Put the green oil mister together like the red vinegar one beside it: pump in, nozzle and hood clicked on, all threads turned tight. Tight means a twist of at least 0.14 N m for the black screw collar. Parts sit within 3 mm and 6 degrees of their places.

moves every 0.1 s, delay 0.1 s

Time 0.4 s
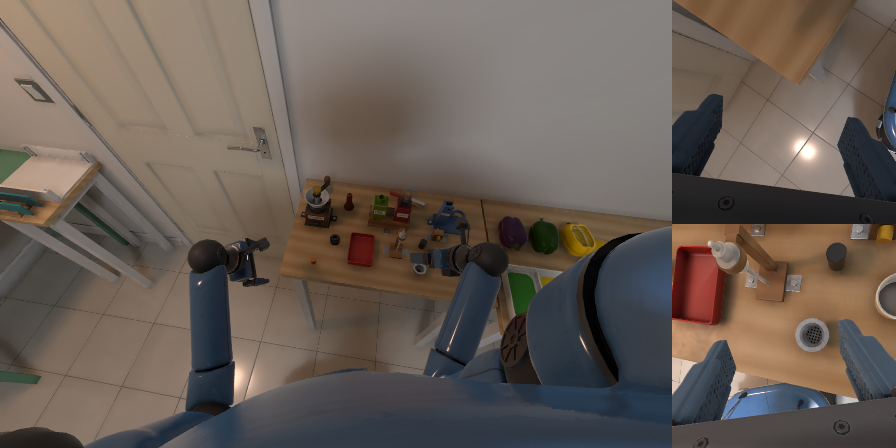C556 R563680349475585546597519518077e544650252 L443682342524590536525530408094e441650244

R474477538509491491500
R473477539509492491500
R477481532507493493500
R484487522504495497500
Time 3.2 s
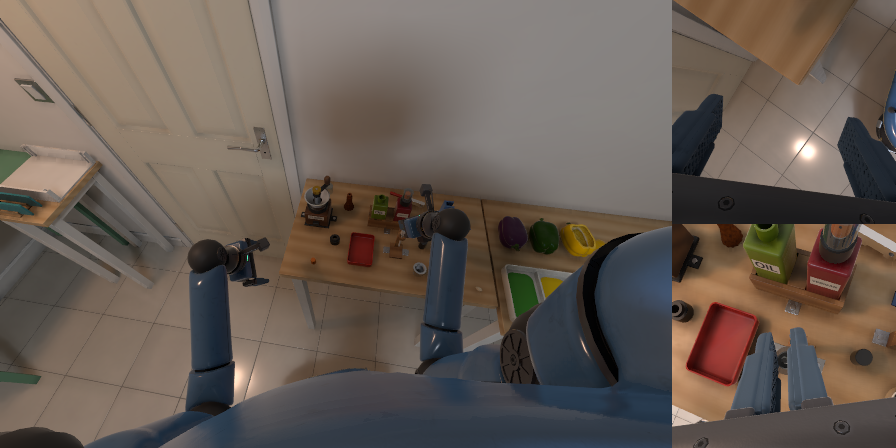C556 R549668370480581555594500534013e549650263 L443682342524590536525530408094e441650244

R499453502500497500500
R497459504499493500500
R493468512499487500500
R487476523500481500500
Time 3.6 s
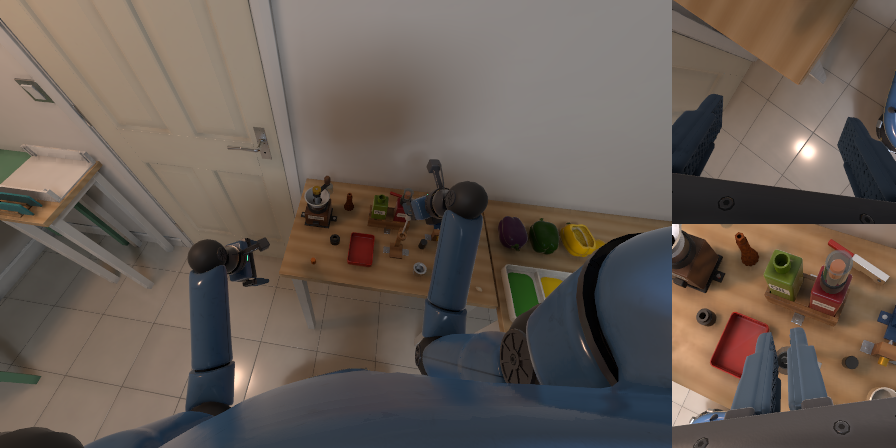C556 R548649371476581553591500541013e550649275 L443682342524590536525530408094e442650244

R483485531500480500500
R482491533501481500500
R485496528501486501500
R490498520
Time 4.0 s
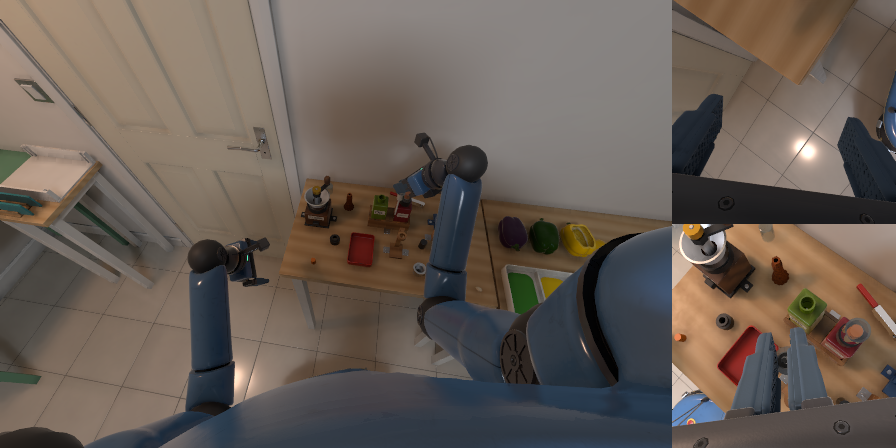C556 R540643384462581545576499565013e553644293 L443682342524590536525530408094e441650244

R495499511500498500500
hold
hold
hold
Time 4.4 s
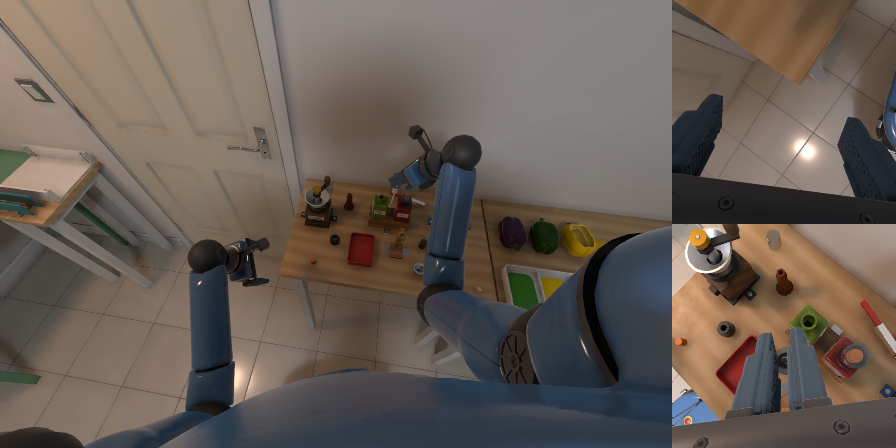C556 R538643389460581543573500568013e553641299 L443682342524590536525530408094e442650244

R500500501
R498500509
R495500517
R492501526
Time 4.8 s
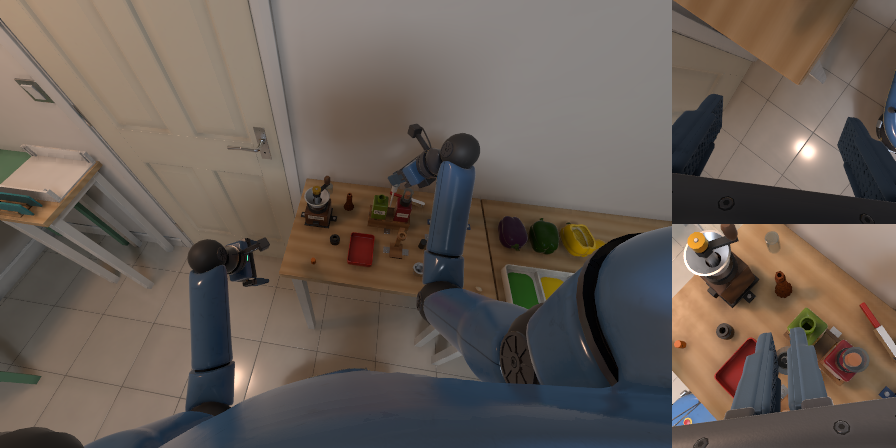C556 R538643391460581543573500568013e553641300 L443682342524590536525530408094e441650244

R491503532501501500500
R493508528
R495513519
R498519509
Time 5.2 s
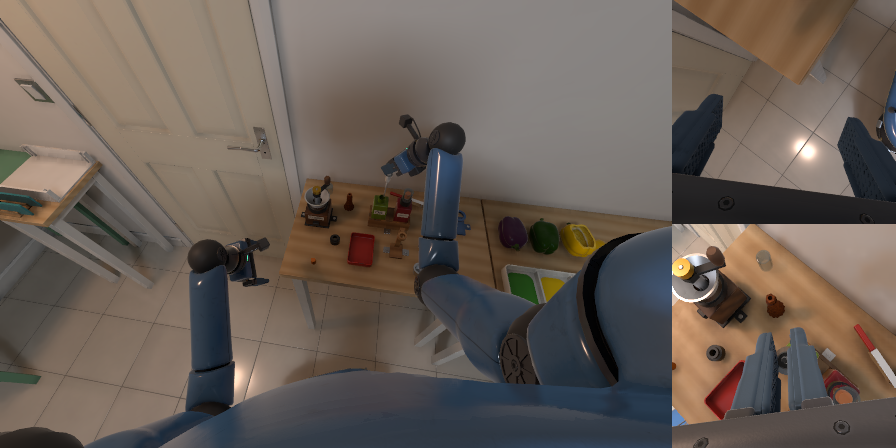C556 R534646403460581544574500568013e552637307 L443682342524590536525530408094e442650244

R500524502
R501531499
R500535499
R500532500
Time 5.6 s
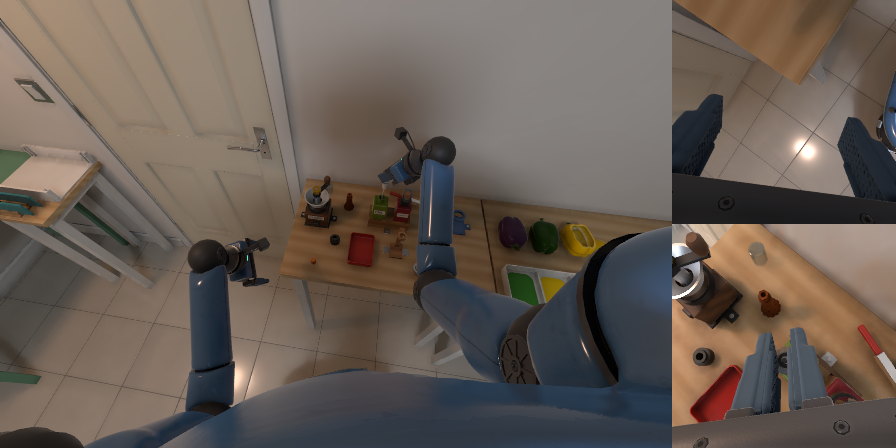C556 R534658405460581544574499568013e552638305 L443682342524590536525530408094e441650244

R500529500
R500525500
R500522499
R500517499
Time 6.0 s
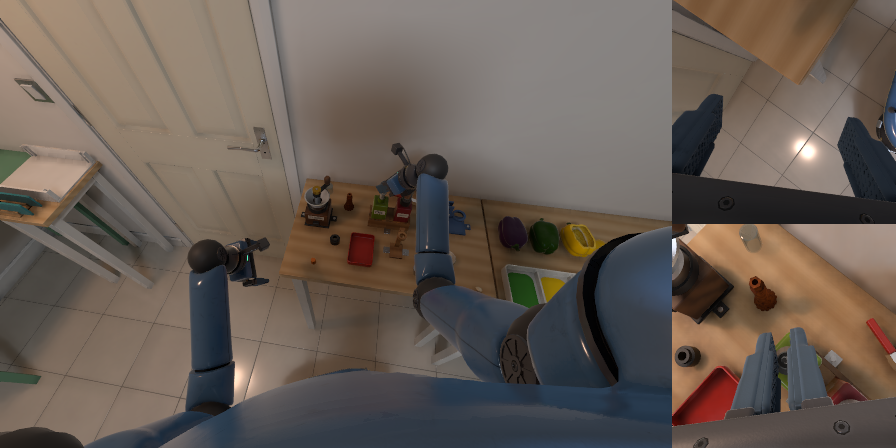C556 R534670405460581544574500568013e551640301 L443682342524590536525530408094e442650244

R500512499
R500507500
R500503500500500500540
R500501500500500500540
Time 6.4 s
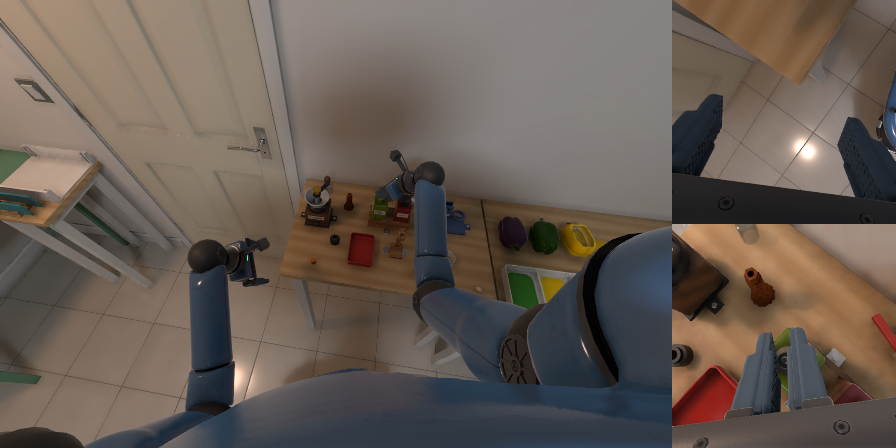C556 R534675405460580544574499568013e551641300 L443682342524590536525530408094e441650244

R501501500500500500540
R501501500499500500540
R500500500500500500536
hold
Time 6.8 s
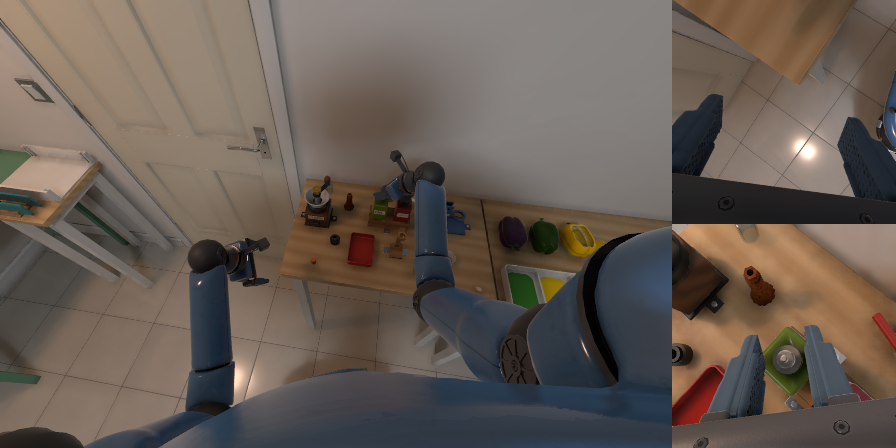C556 R534676405460581544574500568042e551641300 L443682342524590536525530408094e441650244

hold
hold
hold
hold
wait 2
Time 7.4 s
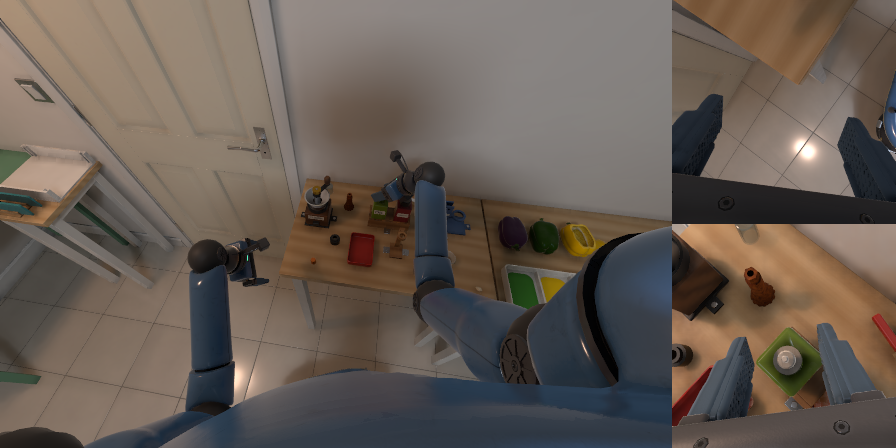C556 R534675405460580544574499568053e551641300 L443682342524590536525530408094e441650244

hold
hold
R498493499501496498500
R494487499504491495500
R485492500509479490500
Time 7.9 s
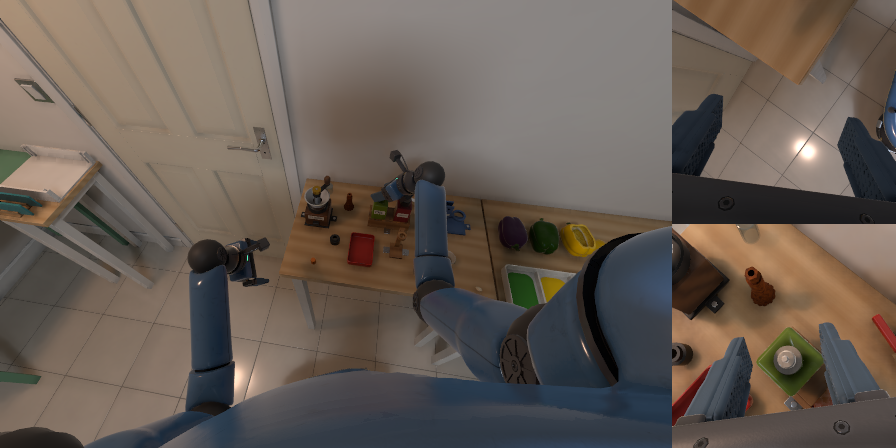C556 R534674404460581544572498569056e551641300 L443682342524590536525530408094e441650244

R477501499514467485500
R474507498518460482500
R475510498520457481500
R477511498520457481500
